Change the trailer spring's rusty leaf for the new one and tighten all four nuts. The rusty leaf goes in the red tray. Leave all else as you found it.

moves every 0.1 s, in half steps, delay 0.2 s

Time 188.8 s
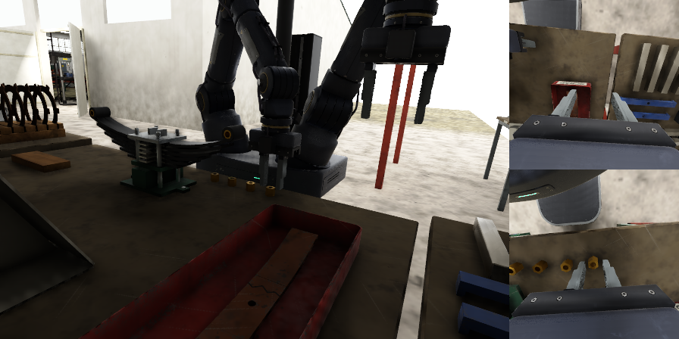C516 R511559417500600501586500449032e485449471 L553511368500600500586500449066e574438442

hold
R501498504500500500480
hold
hold
R498498502
hold
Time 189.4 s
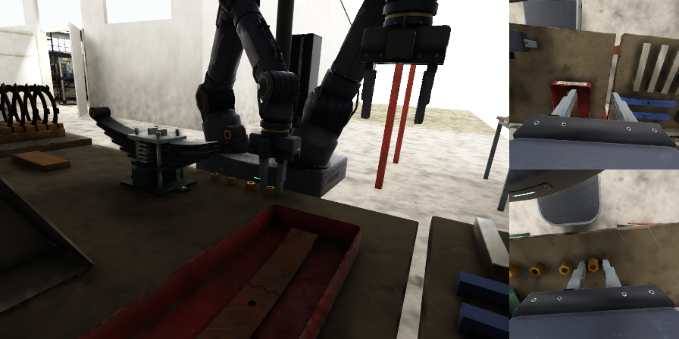C516 R511560417500600501586500449029e486450470 L553511368500600500586500449066e575438442

hold
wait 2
R500482502
R500462502498498500500
R498436502498492498500
R494422503500480500500
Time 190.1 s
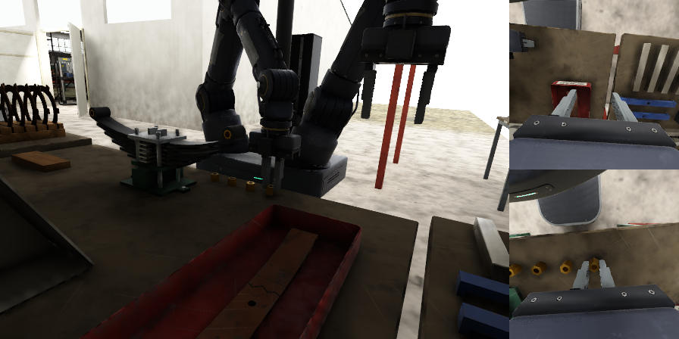C516 R511558417500600501586500449018e485449470 L553511368500600500586500449066e574438442

R491414504500448500500
R487416504500416500500
R483416505500394500500
R479418506500384502500
R477424506500382502500
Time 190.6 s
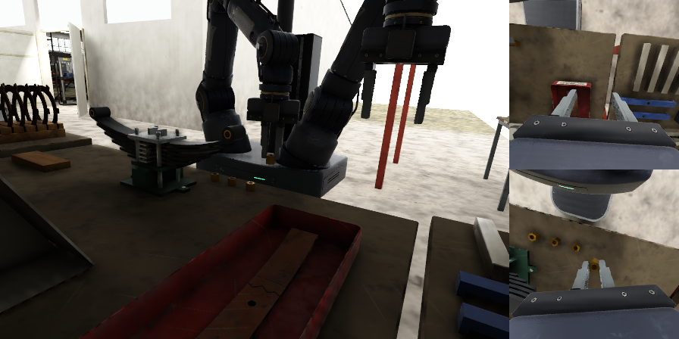C516 R509538418500600500599499490018e476443477 L553511368500600500586500449066e574438442

R473430507500384500500
R465440508500384500500
R453454512500384500500
R440470515500384502500
R428484515500382502500
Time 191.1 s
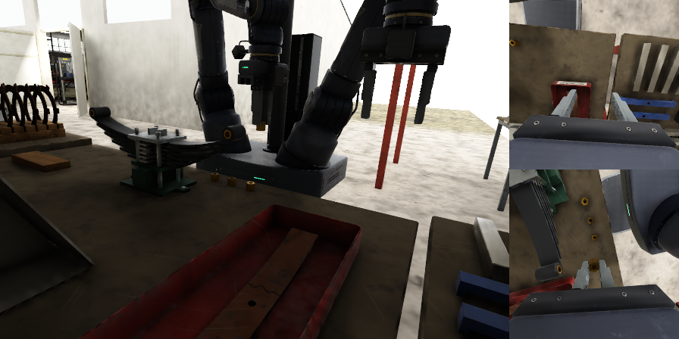C516 R502521419500600500560500580018e461439481 L553511368500600500586500449066e575438442

R418496517500380500500
R414502519500384500500e440500529
R410504520500384500500
R408504520500380500500
R408506519500380500500
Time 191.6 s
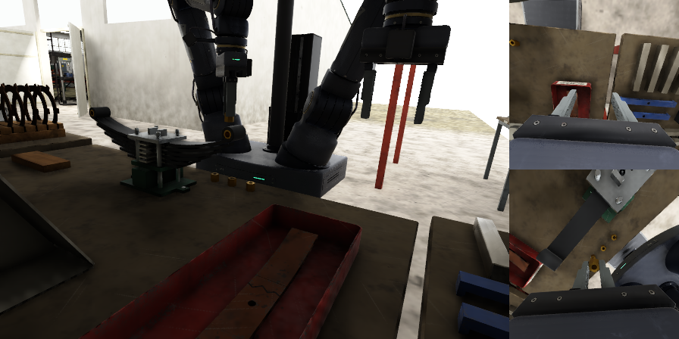C516 R483518423500600500462500593018e445439487 L553511368500600500586500449066e575438442

R412506518500386500500
R420504516500396502500
R428504517500406502500
R448506513500428500500
R465512510500452500500
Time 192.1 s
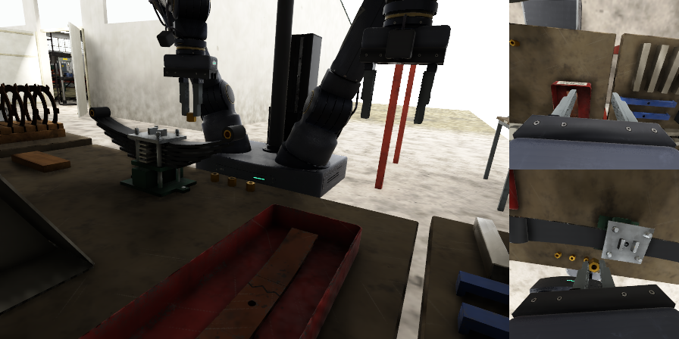C516 R461520427500600500402500519018e431441496 L553511368500600500586500449066e575438442

R481518505500472500500
R491520504500486500500
R496514503
R498506502
R500500502498500500500
